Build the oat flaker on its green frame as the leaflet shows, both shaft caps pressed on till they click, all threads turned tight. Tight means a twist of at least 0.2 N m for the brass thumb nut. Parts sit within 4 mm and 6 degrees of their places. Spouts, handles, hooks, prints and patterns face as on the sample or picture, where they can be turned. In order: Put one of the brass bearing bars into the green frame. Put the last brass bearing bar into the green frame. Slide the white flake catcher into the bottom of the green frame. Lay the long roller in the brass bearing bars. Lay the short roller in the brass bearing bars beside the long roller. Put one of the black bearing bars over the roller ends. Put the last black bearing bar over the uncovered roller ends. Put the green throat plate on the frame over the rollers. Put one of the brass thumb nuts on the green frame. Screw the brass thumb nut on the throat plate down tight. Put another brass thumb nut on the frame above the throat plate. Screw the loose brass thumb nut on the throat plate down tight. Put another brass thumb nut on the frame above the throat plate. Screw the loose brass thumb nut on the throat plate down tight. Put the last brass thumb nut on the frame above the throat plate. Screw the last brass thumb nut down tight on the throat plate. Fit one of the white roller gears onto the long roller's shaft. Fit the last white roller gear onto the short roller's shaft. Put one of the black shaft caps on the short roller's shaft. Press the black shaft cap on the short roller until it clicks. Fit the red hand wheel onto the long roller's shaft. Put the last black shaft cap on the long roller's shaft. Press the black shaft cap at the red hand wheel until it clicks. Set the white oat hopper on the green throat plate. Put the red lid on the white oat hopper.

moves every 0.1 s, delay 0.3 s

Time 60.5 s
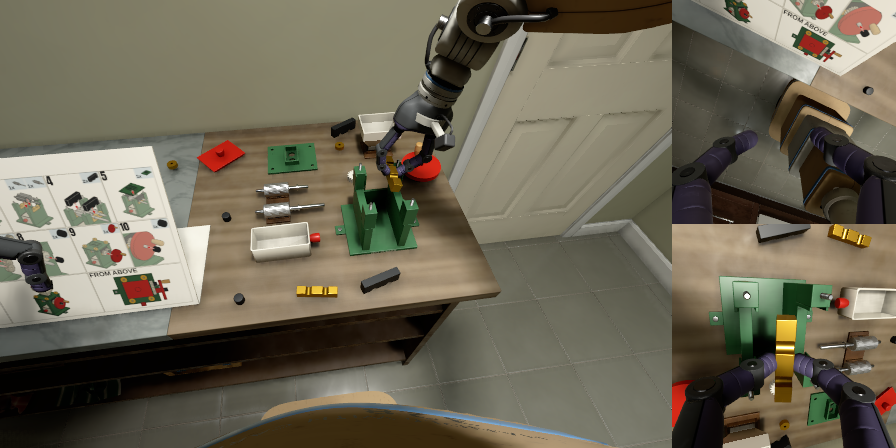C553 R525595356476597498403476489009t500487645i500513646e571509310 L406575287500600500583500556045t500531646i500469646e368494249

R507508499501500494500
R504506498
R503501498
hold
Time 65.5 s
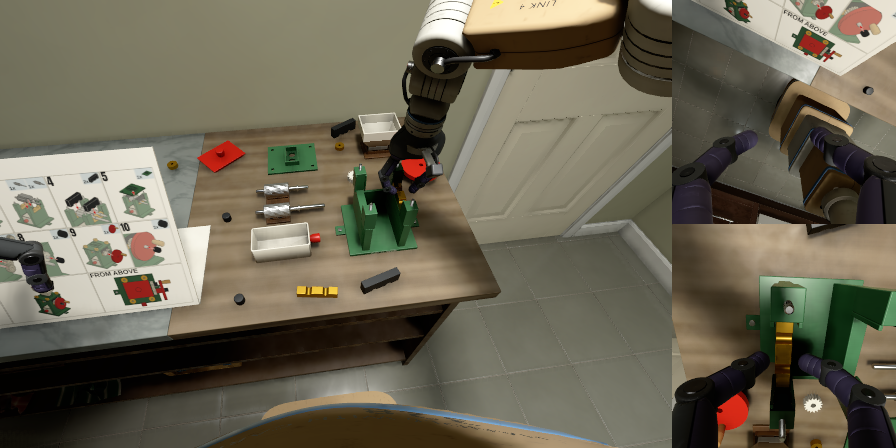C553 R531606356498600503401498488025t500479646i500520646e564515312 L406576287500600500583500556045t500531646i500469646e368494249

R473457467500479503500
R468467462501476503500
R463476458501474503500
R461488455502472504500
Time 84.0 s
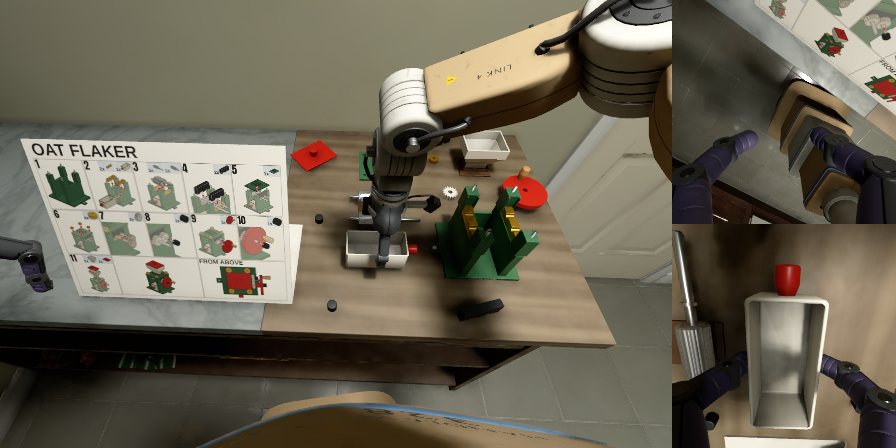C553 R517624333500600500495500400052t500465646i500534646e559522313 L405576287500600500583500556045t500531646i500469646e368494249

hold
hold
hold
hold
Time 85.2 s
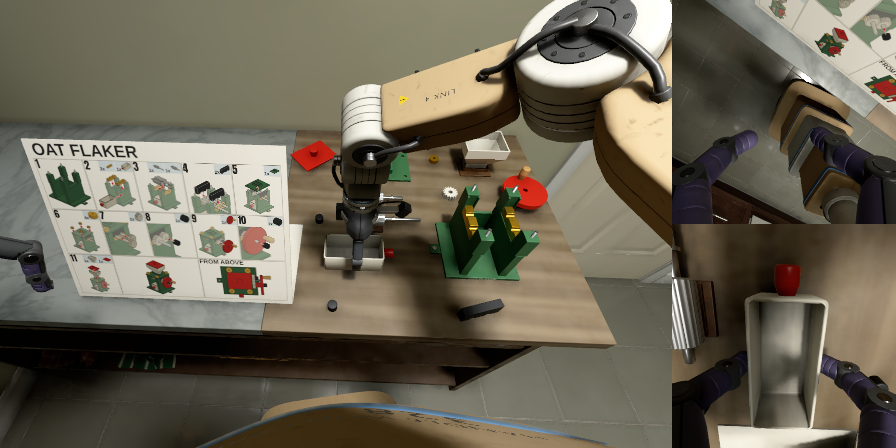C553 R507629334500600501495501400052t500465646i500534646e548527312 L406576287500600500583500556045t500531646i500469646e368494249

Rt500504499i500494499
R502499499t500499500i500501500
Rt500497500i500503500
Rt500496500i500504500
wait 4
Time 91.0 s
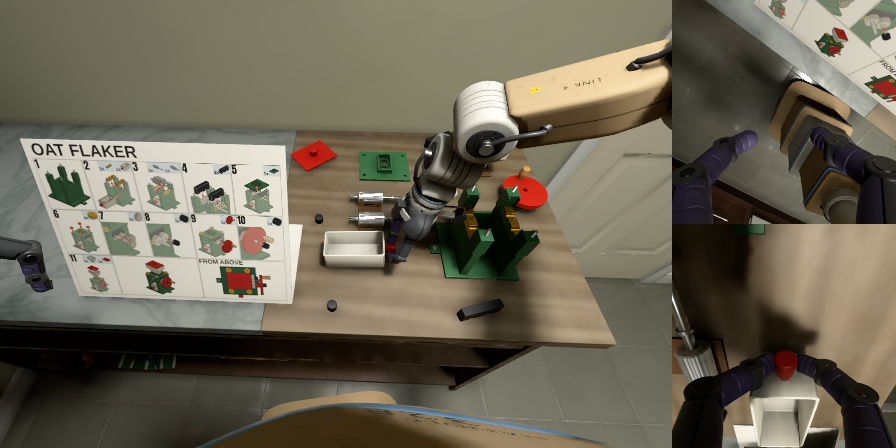C553 R526625333478598502492500400012t500487645i500515646e582525312 L405575287500600500583500556045t500531646i500469646e368494249

R513486497500507499500
R507492498500503500500
hold
hold
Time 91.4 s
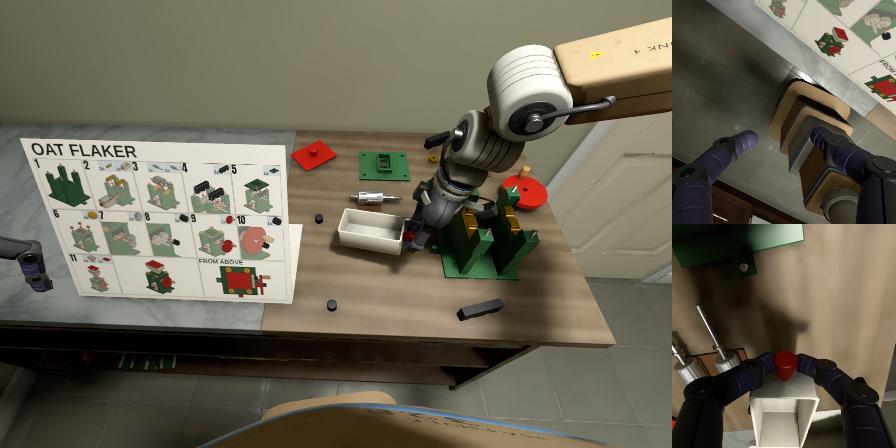C553 R534614332481598508469501405012t500487645i500515646e591517308 L405575287500600500583500556045t500531646i500469646e367494249

hold
B497502498
B490509490
R500498498500500500500 B480519480
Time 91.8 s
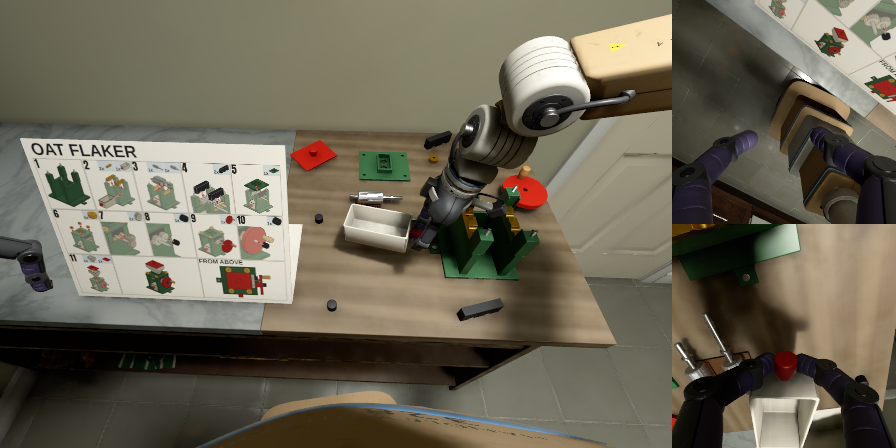C553 R535613332481598508467501405012t500487645i500515646e592517307 L405575287500600500583500556045t500531646i500469646e368494249

B471528471
B464533465
B463535462
B465533464
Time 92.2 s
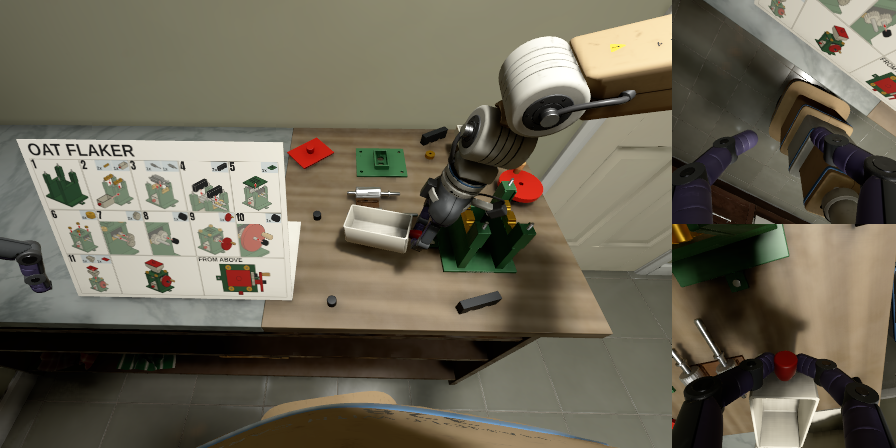C554 R535613331481598507467501405012t500487645i500515646e590517303 L405575286500600500583500556045t500531646i500469646e365494247

B471527471
B478520479
hold
hold
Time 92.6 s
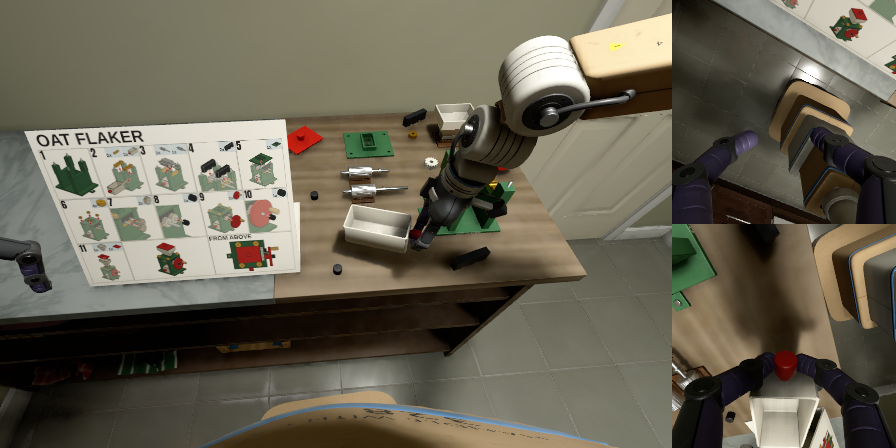C553 R535613332482598508468501405012t500487645i500515646e592517309 L405575287500600500583499556045t500531646i500469646e368494251

hold
hold
hold
hold
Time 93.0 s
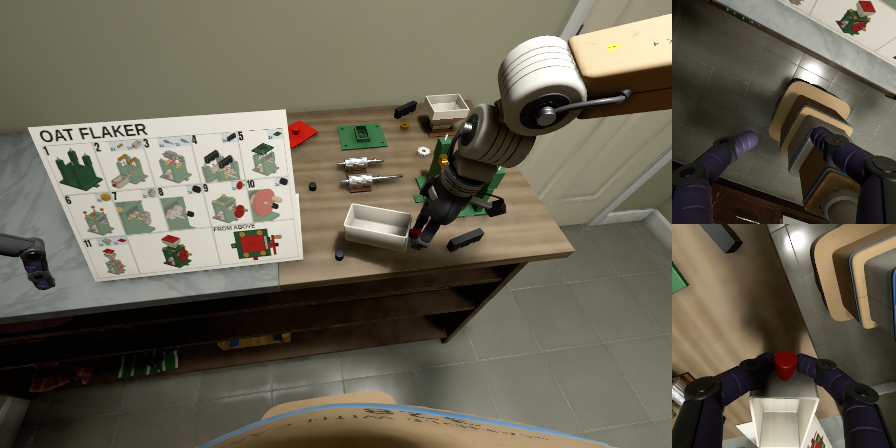C553 R535613333482598507467501405012t500487645i500515646e593518309 L406576288500600500583500556045t500531646i500469646e369494251

hold
hold
hold
hold
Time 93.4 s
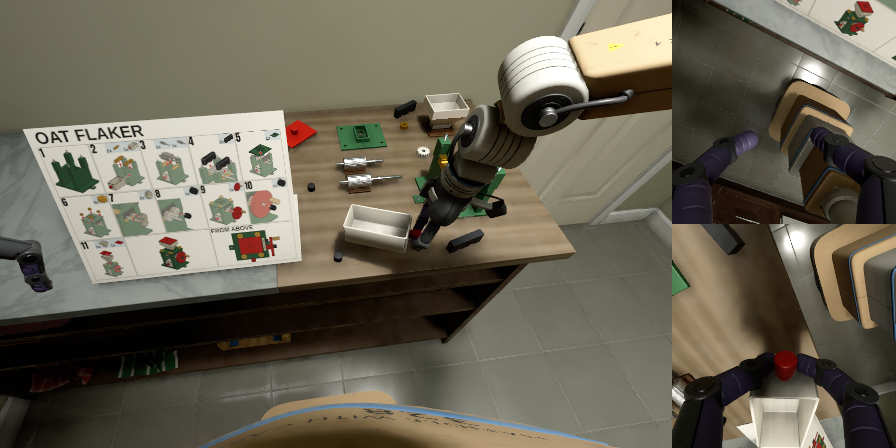C553 R535613332481598507468501405012t500487645i500515646e592517308 L405575287500600500583500556045t500531646i500469646e368494249

hold
R508498491500504500500
R517498483501510500500
R528499473501520500500
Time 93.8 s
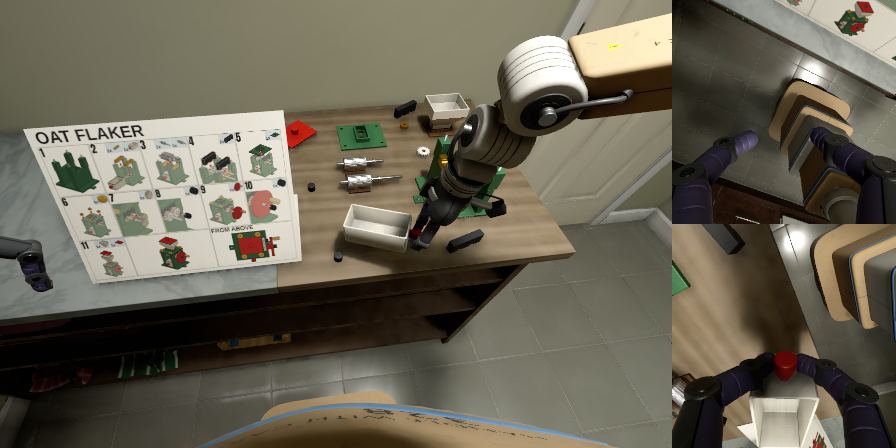C553 R535613332481598507467501405012t500487645i500515646e592517308 L405575287500600500583500556045t500531646i500469646e368494249

R535499467502528500500
R539501469502533500500i500458472
R541504475502536501500
R543507486503537503500
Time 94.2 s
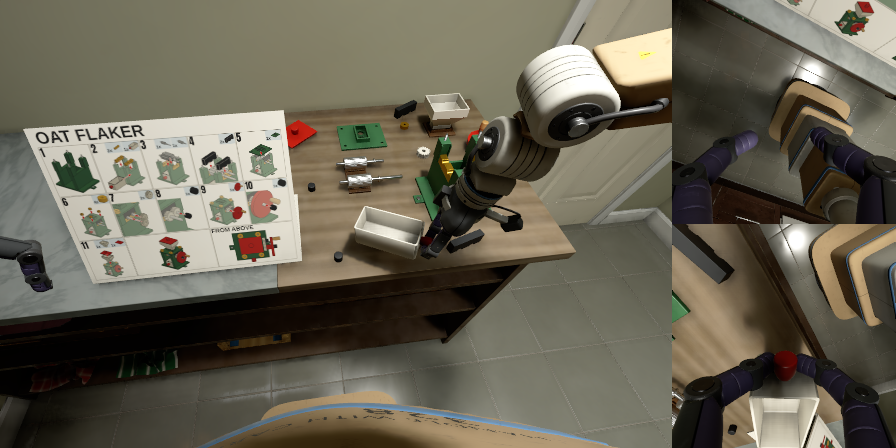C553 R541613326483598511454502411012t500487645i500515646e599517304 L405575287500600500583500556045t500531646i500469646e368494249

R544511497504537503500
R542514510504534503500
R537515519504530504500
R528512520504521503500
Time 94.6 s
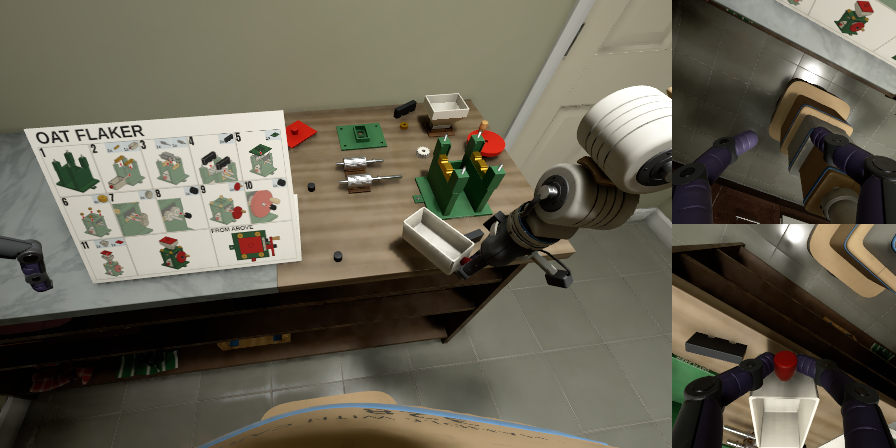C553 R558615316489597522416503445012t500487645i500515646e612521296 L405575287500600500583500556045t500531646i500469646e367494250

R518508516503513502500e509512491
R508502509e504507497
R503499503501502500500e501503499
Re500502501
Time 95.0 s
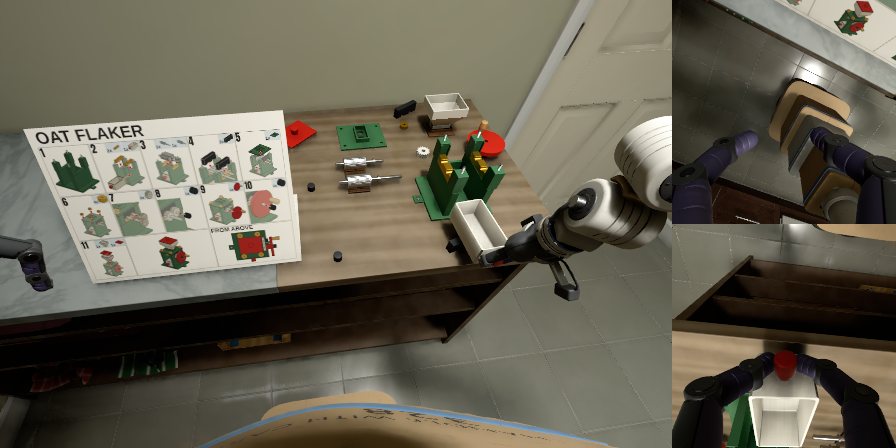C553 R574621323496595530401500486012t500487645i500515646e622528287 L405575287500600500583500556045t500531646i500469646e367494250

R499499498
hold
R500498500
R500499505501499501500
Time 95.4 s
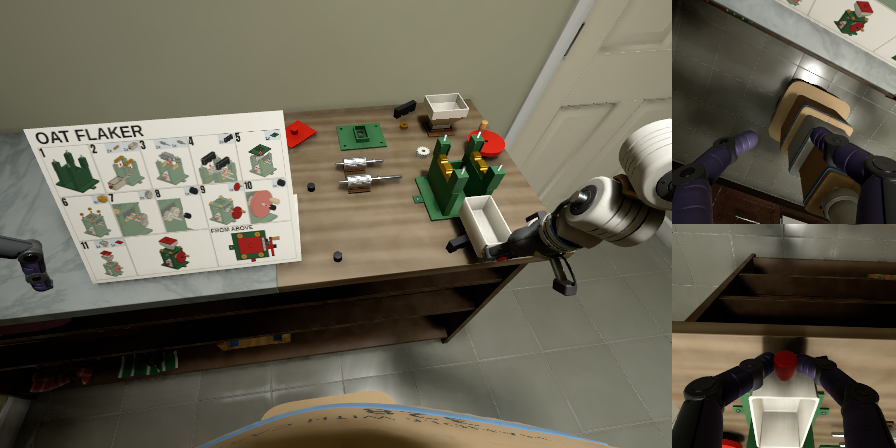C553 R576622325497595531401500490012t500487645i500515646e623529286 L405575287500600500583500556045t500531646i500469646e367494250

R500499510501498502500
R499499515
R498499519
R496501526
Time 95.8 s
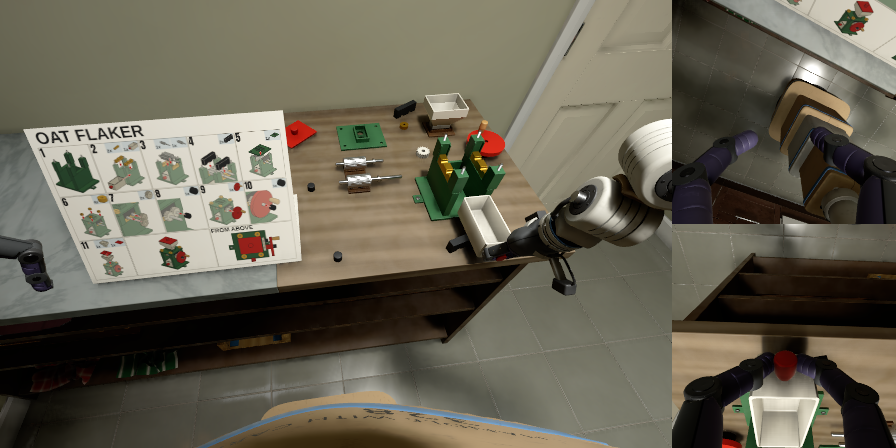C553 R576622326496595532401499489012t500487645i500515646e623530286 L405575287500600500583500556045t500531646i500469646e367494250

R494501538
R493500549e481498520
R492499556
R499500504500500500500 B500500500
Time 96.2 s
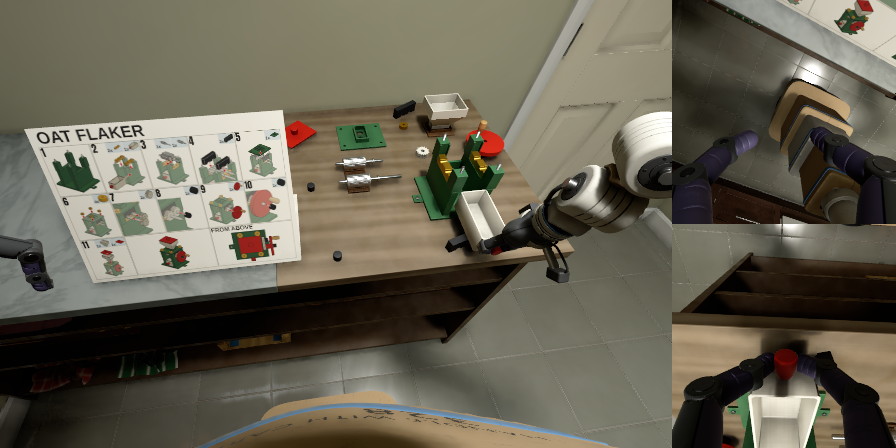C553 R575624331495596529401498487012t500487645i500515646e621531290 L405575287500600500583500556045t500531646i500469646e367494251

R500500504
hold
hold
hold
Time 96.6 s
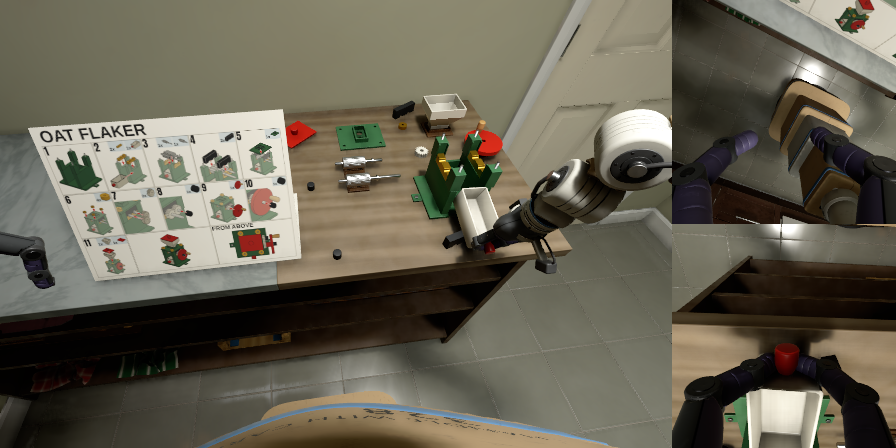C553 R575627335495596527401498488011t500487645i500515646e618531294 L405575288500600500583500556045t500531646i500469646e368494253

R500499504
R500499503
R500498502
R500498500
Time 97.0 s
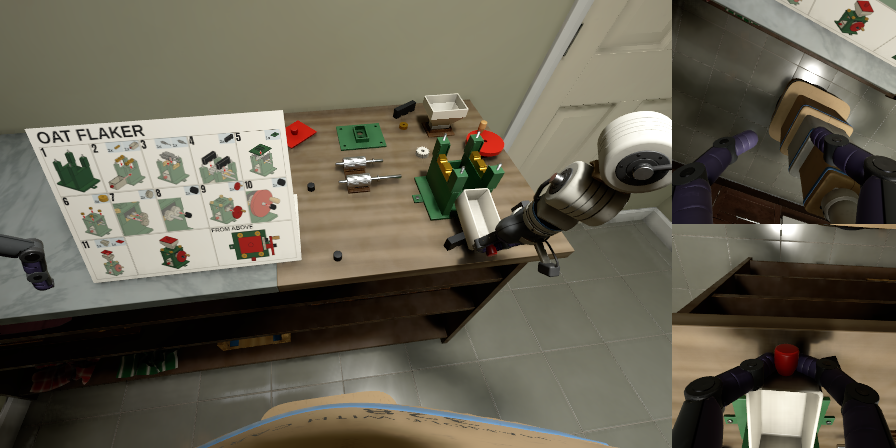C553 R575627333495596526401498488011t500487644i500515646e619531291 L405575288500600500583500556045t500531646i500469646e368494251

hold
R500498499
R500497498
R500496495498499499500
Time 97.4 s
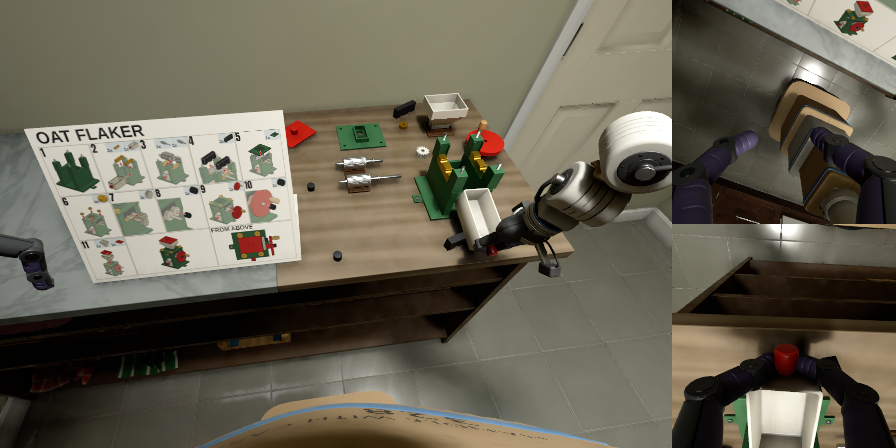C553 R575627333495596526401498488012t500487645i500515646e619531291 L405575287500600500583500556045t500531646i500469646e368494250

R500495493496499498500
R500494493494500497500
R500493495491500496500
R500491497489500495500
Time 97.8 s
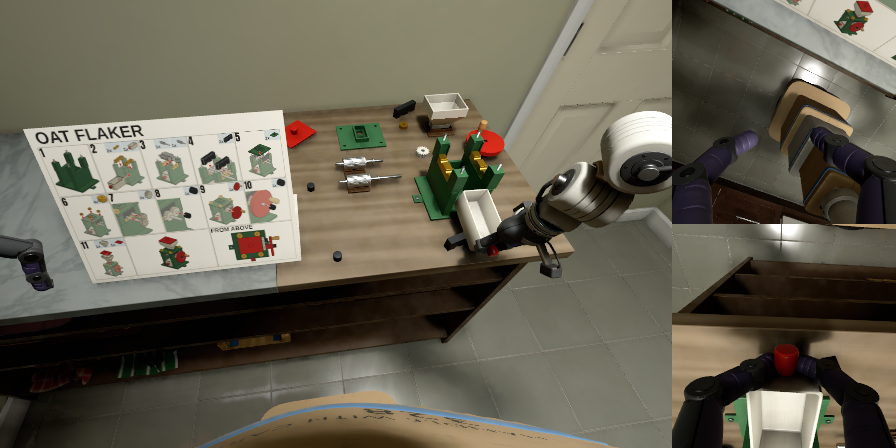C553 R575626332495596526401498488011t500487645i500515646e619531290 L405575287500600500583500556045t500531646i500469646e367494250

R499490498488500495500
R499492498490500496500
R499494498494501497500
R500496498
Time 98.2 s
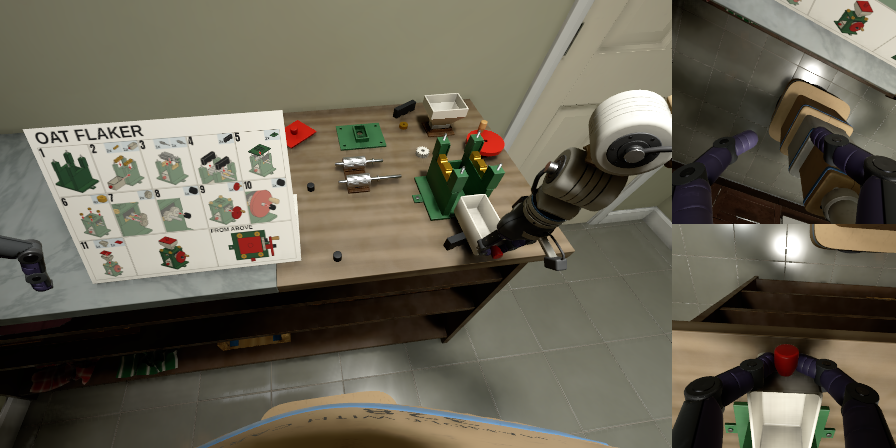C553 R576624329501599512401502487012t500487645i500515646e613527296 L405575287500600500583500556045t500531646i500469646e367494250

R501498498499500500500
hold
R500499499
R500498500501500500500
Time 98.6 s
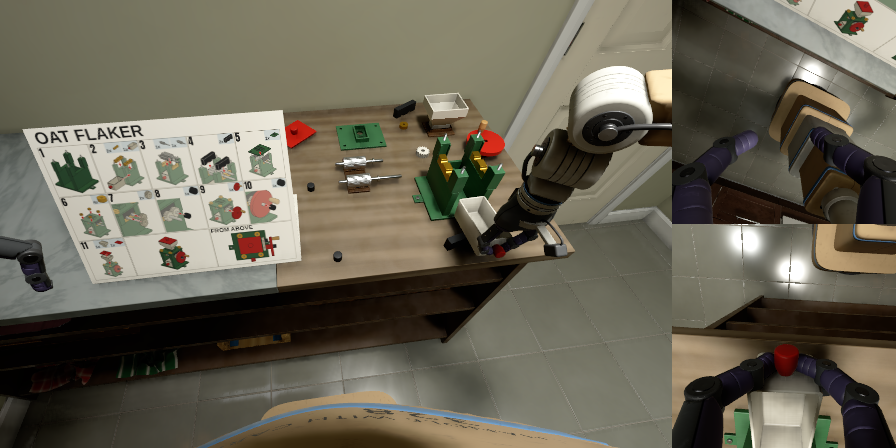C553 R576622329504600504401505488012t500487645i500515646e610526298 L405575287500600500583500556045t500531646i500469646e367494249

R499497503503500502500
R499497507503501503500
R499498511
R498500514501500501500
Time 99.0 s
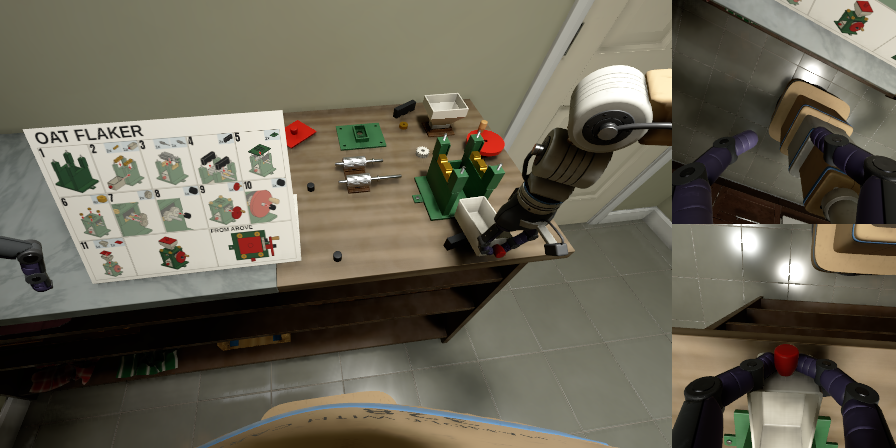C553 R576622329504600504401504487012t500487645i500515646e611526298 L405575287500600500583500556045t500531646i500469646e367494249

R497500517
R497500519
R497500521
R497501522
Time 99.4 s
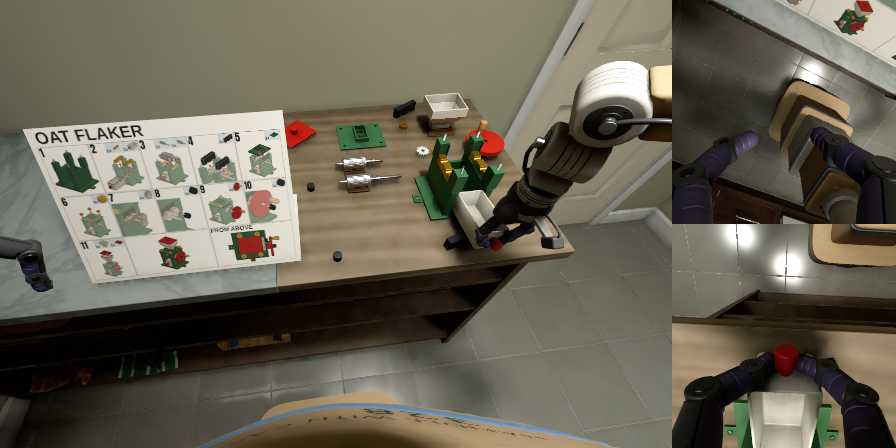C553 R575622334501600506401502488012t500487645i500515646e610527299 L405575287500600500583500556045t500531646i500469646e367494249

R497502522
R497503520502500500500e482500510
R497506518504500500500e487502508
R498509514505500500500e491507505 Le501501502
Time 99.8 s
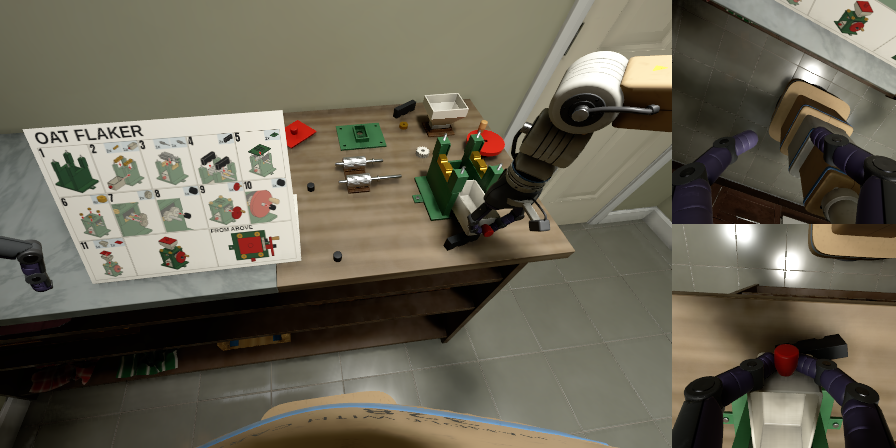C553 R574623343501600506401501488012t500487645i500515646e605528302 L405575287500600500583500556045t500531646i500469646e367494249

R499511511505500500500
R499509507504500501500
R499507505504500501500
R500505502
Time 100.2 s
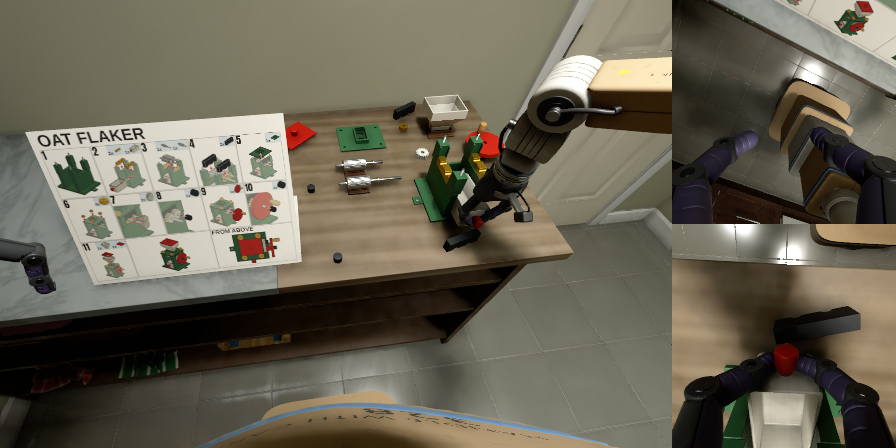C553 R573627351501600510401502488012t500487645i500515646e600530305 L405576287500600500583500556045t500531646i500469646e367495250

hold
R500500499
hold
hold
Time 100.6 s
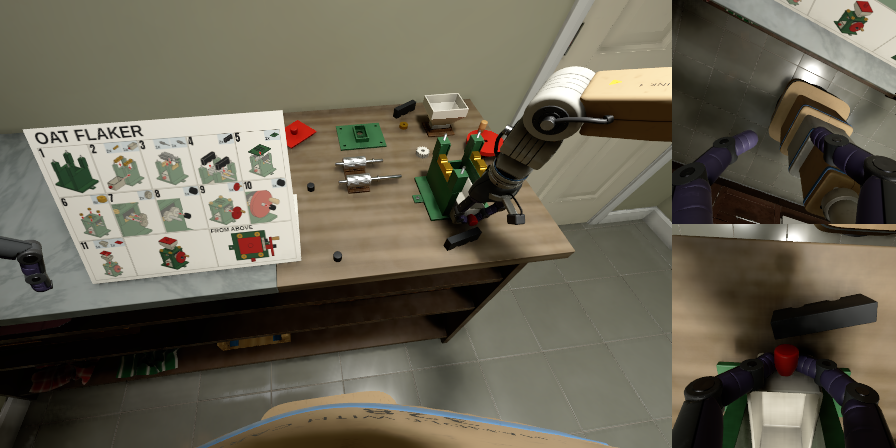C553 R573630354500599514401502488011t500487645i500515646e599532306 L405575287500600500583500556045t500531646i500469646e367494249

R500499498503500501500t500518492i500472487
R500499496506500501500t500503499i500495499
R500498494508499502500t500498500i500501500
R500497493509499502500t500497500i500503500
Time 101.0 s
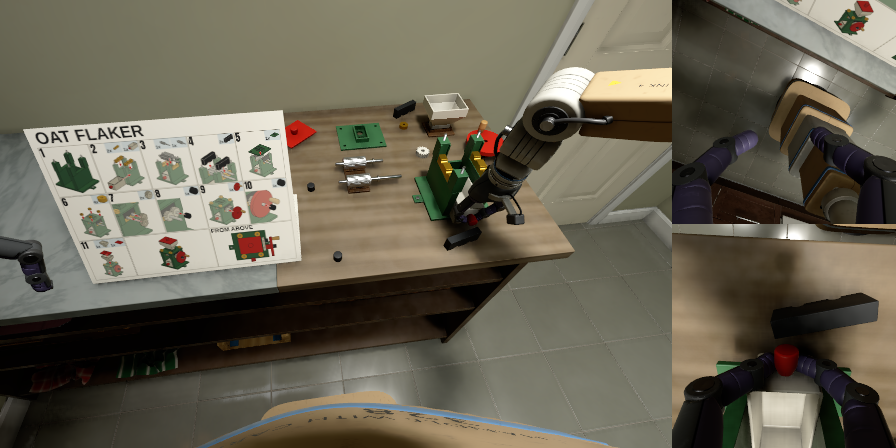C553 R573630354500599515401502488011t500487645i500515646e600532305 L405576287500600500583500556045t500531646i500469646e367494250

R499497494509500502500t500497499i500504499
R499497495507500502500
hold
hold
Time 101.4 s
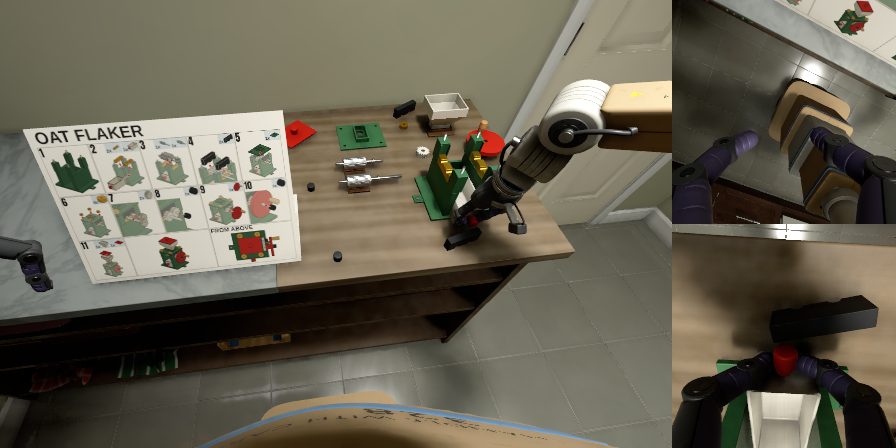C553 R572630352498597525401501488017t500484645i500517646e606532302 L405575287500600500583500556045t500531646i500469646e367494249

hold
Rt500501502i500497501
hold
Rt500502501
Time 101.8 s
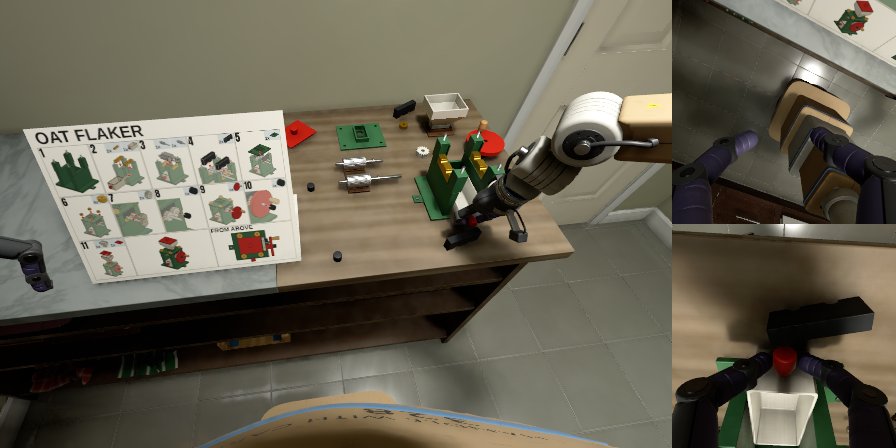C553 R572629352496595531401500488022t500482644i500520646e609533300 L405575287500600500583500556045t500531646i500469646e367494249

Rt500505500i500496500
Rt500501500i500495500
Rt500501499i500498499
Rt500512494i500482492
Rt500524488i500467482
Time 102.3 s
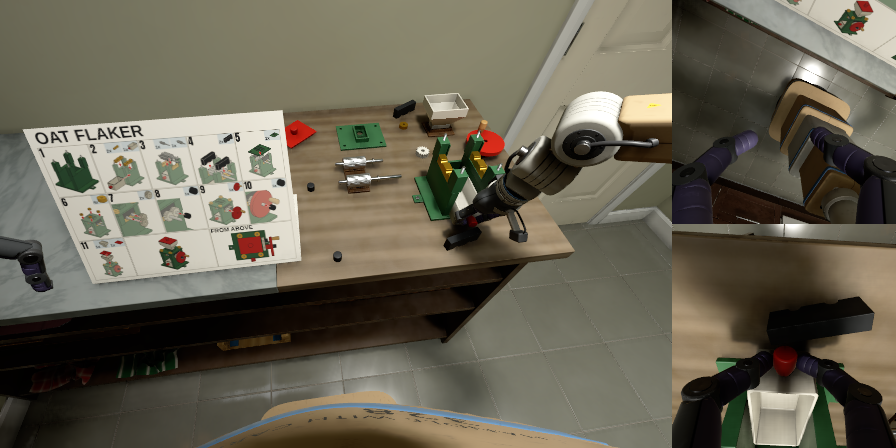C553 R572629352496595531401500488017t500484646i500518647e609533300 L405575287500600500583500556045t500531646i500469646e367494249

Rt500531482i500459473
hold
hold
Rt500528484
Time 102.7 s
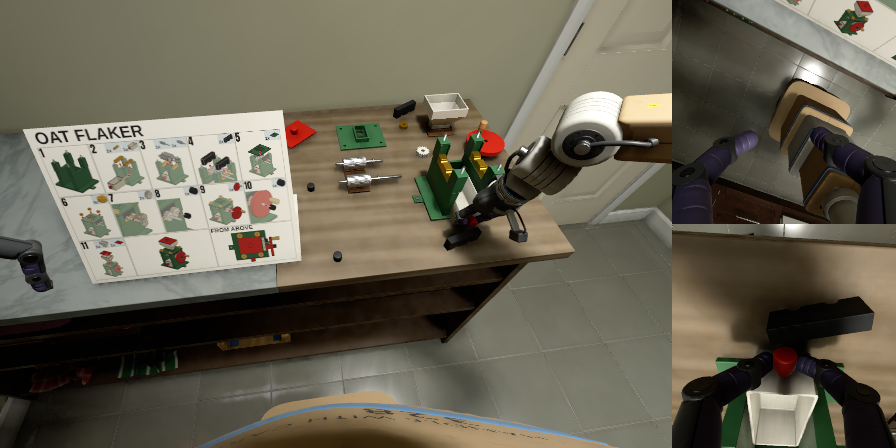C553 R572629352496595530401500488013t500485645i500515646e609533300 L405575287500600500583500556045t500531646i500469646e367494249

hold
R499498499
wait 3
R499499504500499500500
R499499509501498500500
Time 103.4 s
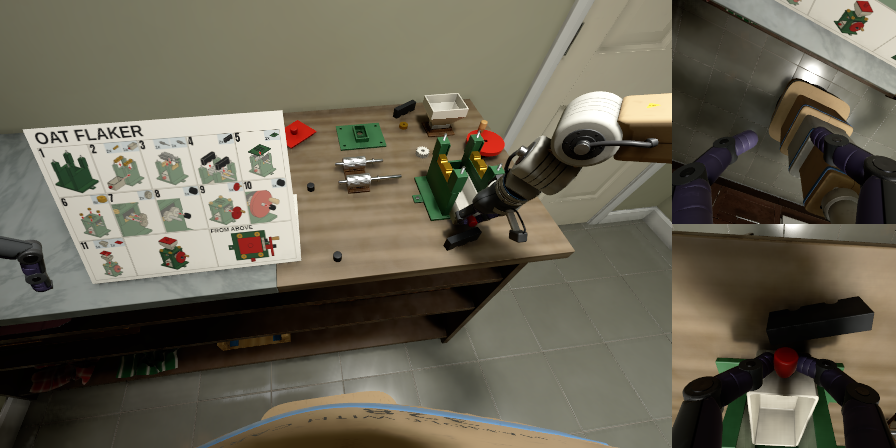C553 R572629352496595530401500488013t500486645i500515645e609533300 L405575287500600500583500556045t500531646i500469646e367494249

R499499511501497500500
R499499511500496500500
R499499510
R499499509
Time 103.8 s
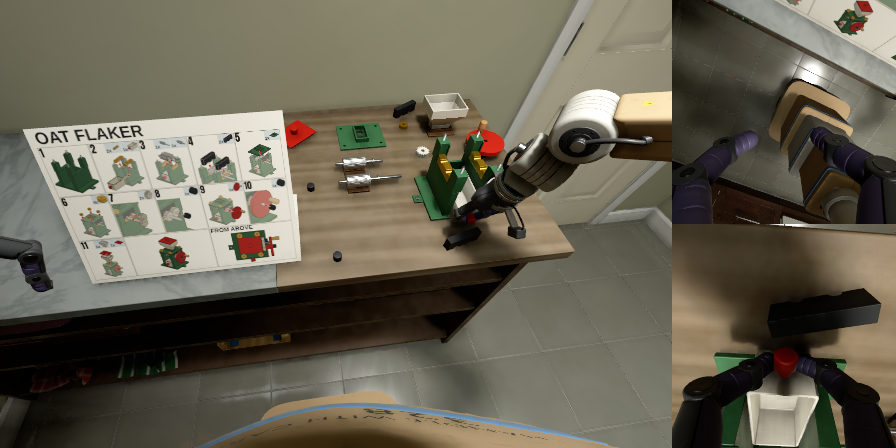C553 R572630355496595531401500485012t500486645i500515645e607533301 L405575287500600500583500556045t500531646i500469646e367494249

R499499507
R499499505
hold
hold
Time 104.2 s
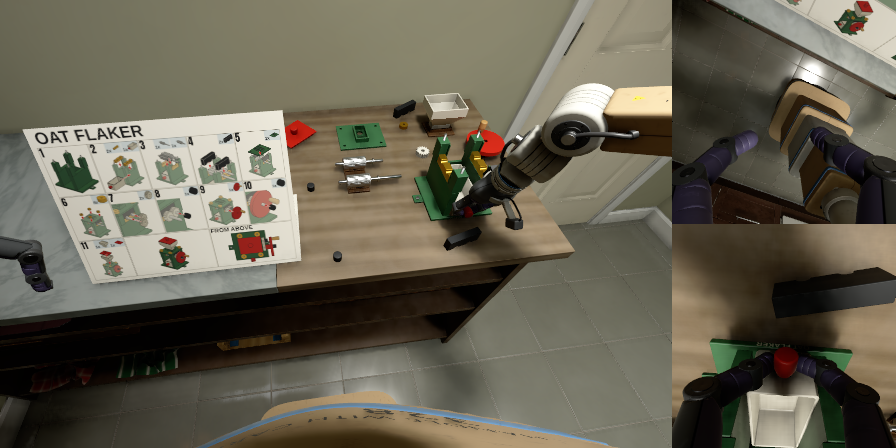C553 R572630359495595530401500483012t500486645i500515645e606533302 L405575287500600500583500556045t500531646i500469646e367494249

hold
Rt500515493i500477489
Rt500499500i500499500
Rt500498500i500502500
Rt500497500i500503500
Rt500499500
hold
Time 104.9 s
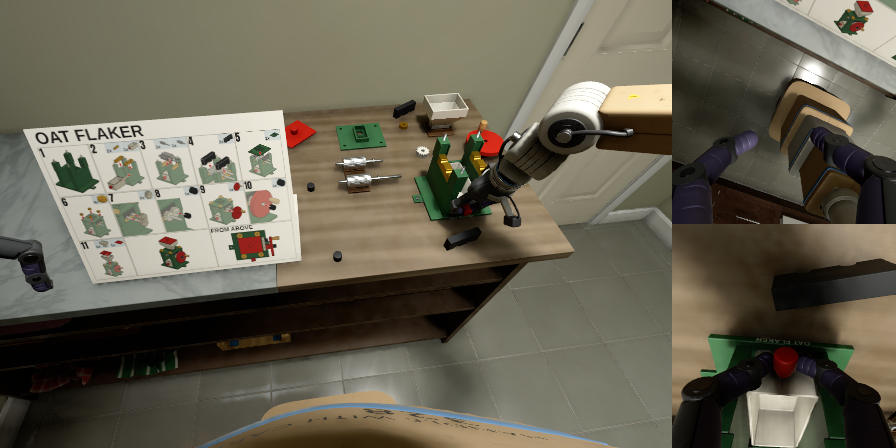C553 R571630360495595530401500483015t500484645i500516646e605534303 L405575287500600500583500556045t500531646i500469646e367494250

Rt500499500
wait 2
R501489496t500485501i500512501
R500479492t500471501i500521501
R492473483500501500500t500476501i500520501
R482474475499502500500t500488500i500513500
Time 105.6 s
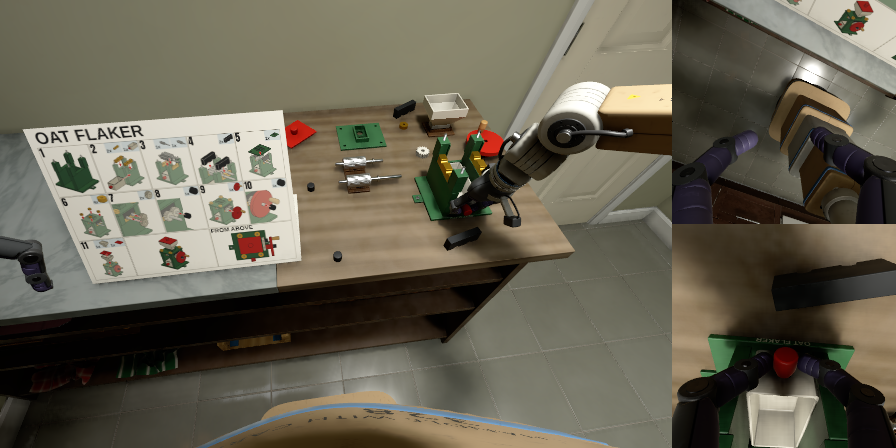C553 R571630360495595530401500483020t500482645i500519646e605534303 L405575287500600500583500556045t500531646i500469646e367494249

R469481466499503500500t500499500e490487506
R459489461498504500500
R453493459497506500500
R451493463497507500500i500501500
